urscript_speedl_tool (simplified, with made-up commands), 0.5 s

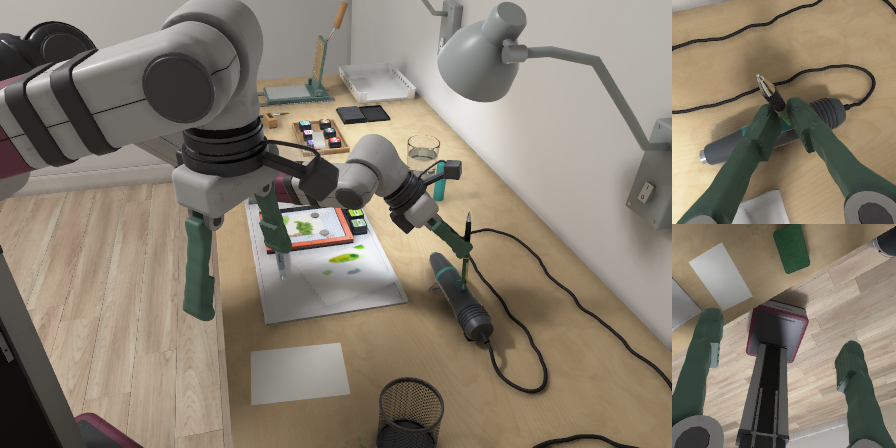R -89 324 397, 0 100 0, -53 0 -85, 100. L 207 528 712, 72 68 -12, 6 -24 -97, 8. Camera 666, 0 56 83, 100 0 0

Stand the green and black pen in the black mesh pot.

right: speedl(in_tool([0.004, -0.002, 0.001, 0.00, 0.00, 0.00]), a=5)
right: rq_move(0)
left: speedl(in_tool([0.034, 0.068, -0.051, -0.07, -0.10, 0.16]), a=5)
left: rq_move(255)
